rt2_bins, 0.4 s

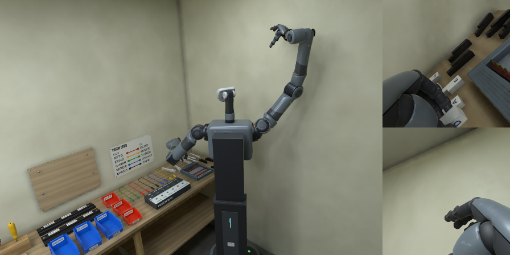R 188 -265 1941, 73 54 -42, 57 -14 81, 96, tips 17 -13 122, 29 106 123, 6 107 125, -18 107 121. L 468 479 933, 6 -1 -100, -80 60 -6, 12, tips 17 -34 123, 25 -63 124, 6 -61 124, -13 -42 57. Base. Camera -1454 -131 1916, 92 24 -32, 23 -97 -8

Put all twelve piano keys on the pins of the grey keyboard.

0 128 128 128 128 128 128 0 128 128 128 128 128 128 128 128 128 128 128 128 132 132 91 128 128 128 255 128 128 128 128 128 128 128 128 128 128 128 128 128 128 128
